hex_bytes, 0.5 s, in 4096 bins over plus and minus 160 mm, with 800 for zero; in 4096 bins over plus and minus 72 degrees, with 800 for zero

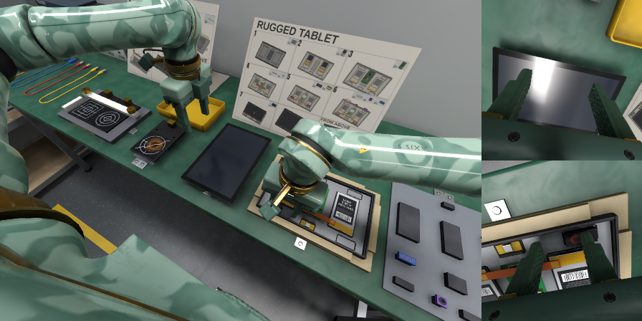R 100 426 187, 0 100 1, -88 -1 48, 43. L -113 330 383, 0 100 0, 48 0 88, 66. Base. Camera 1264, 0 80 60, 100 0 0

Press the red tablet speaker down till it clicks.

8037DC8958008008009C580080080080080080066E800800800
